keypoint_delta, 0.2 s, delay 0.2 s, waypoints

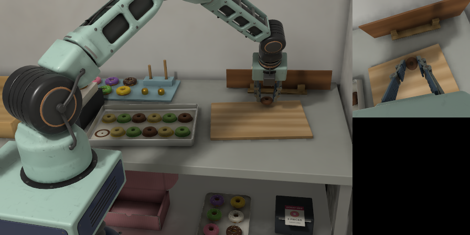R 241 610 1201, 8 86 51, 99 1 -17, 38. Camera 664, -4 49 87, 100 8 0

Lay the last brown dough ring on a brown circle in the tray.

R433471488485500492477499511
